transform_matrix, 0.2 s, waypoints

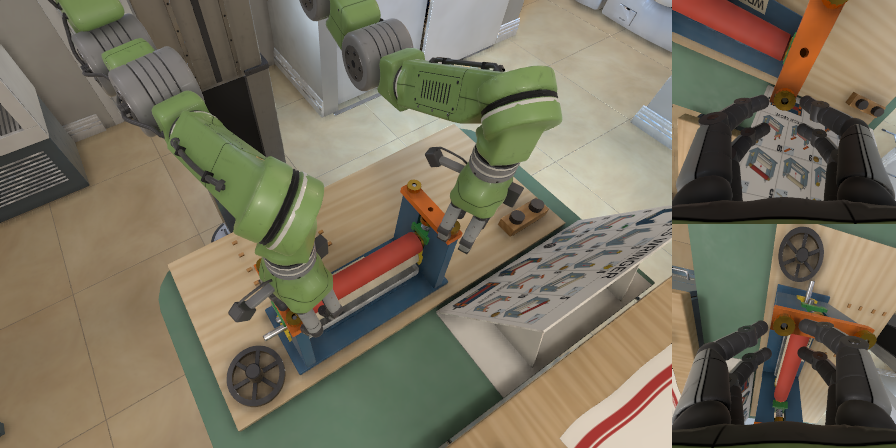R 625 -119 238, 0 0 -100, -97 -25 0, 34, tips 18 -25 146, 18 25 147, -18 24 147, -18 -24 146. L 644 170 239, 0 0 -100, -38 92 0, 33, tips 19 25 147, 18 -25 147, -18 -24 146, -18 25 146. Base. Camera 851 -181 800, -48 26 -83, 51 86 -3
right matrix: 0.246 -0.969 -0.001 0.625 -0.969 -0.246 -0.003 -0.119 0.002 0.001 -1.000 0.238; gripper: 0.034; thumb: 0.018 -0.025 0.146; index: 0.018 0.025 0.147; middle: -0.018 0.024 0.147; ring: -0.018 -0.024 0.146
left matrix: -0.923 -0.384 -0.002 0.644 -0.384 0.923 -0.001 0.170 0.002 0.000 -1.000 0.239; gripper: 0.033; thumb: 0.019 0.025 0.147; index: 0.018 -0.025 0.147; middle: -0.018 -0.024 0.146; ring: -0.018 0.025 0.146
base: 0.000 0.000 0.000

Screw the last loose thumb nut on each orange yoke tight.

right matrix: 0.691 -0.723 -0.001 0.618 -0.723 -0.691 -0.003 -0.123 0.001 0.002 -1.000 0.237; middle: -0.018 0.023 0.146
left matrix: -0.619 -0.785 -0.002 0.639 -0.785 0.619 -0.002 0.177 0.003 0.000 -1.000 0.237; middle: -0.018 -0.024 0.147
base: 0.000 -0.001 0.000
